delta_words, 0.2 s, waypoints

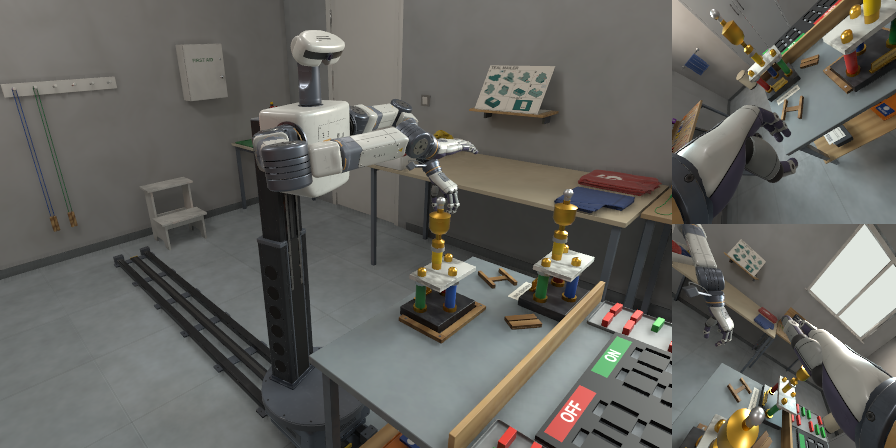R 297 338 1165, 34 88 32, 65 -47 60, 30, tips 58 103 74, 27 142 98, 4 152 103, -17 138 104, -40 115 92. L 371 573 1473, 0 100 0, -68 0 73, 35, tips 15 -22 124, 24 -72 125, 6 -72 126, -10 -40 66, -21 -39 60. Base. Camera 775, -1 38 92, 100 3 0

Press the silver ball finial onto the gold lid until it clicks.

R down 2 open 1t497501500i500501499m499502499r500505495l500506495 L down 1 near 1 tipaway 0 open 1t500501500i500500500m500500500r500500500l500500499 B500500500
